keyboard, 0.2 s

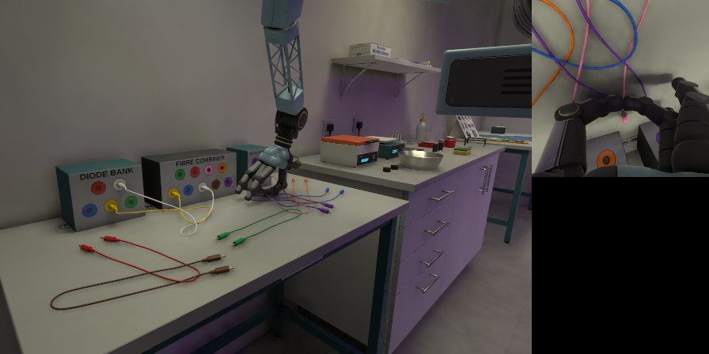R 6 318 1050, -29 95 -7, -76 -28 -59, 0, tips 0 -6 158, 30 94 177, 0 12 159, -30 93 177. Camera 330, 0 24 97, 100 -2 0

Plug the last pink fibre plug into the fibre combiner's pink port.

> thumb 0 -5 5 index 0 -2 1 middle 0 9 7 ring 0 -2 0
